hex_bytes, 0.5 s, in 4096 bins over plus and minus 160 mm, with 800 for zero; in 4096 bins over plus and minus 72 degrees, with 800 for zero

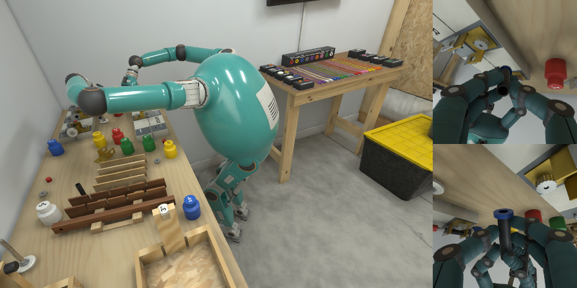R -521 470 1086, -28 71 -64, 93 4 -37, 11, tips 0 -15 145, 12 13 147, -12 13 147. L -535 448 1055, 28 71 65, -96 19 22, 5, tips 0 13 145, 12 -9 147, -12 -9 147. Base. Camera 1443, -4 57 82, 100 7 0

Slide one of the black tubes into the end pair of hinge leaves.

800800800800800800FFF8008137FD8008008008007EE7FB800800800800800800EAA8008AD83680075F827800768830800800800
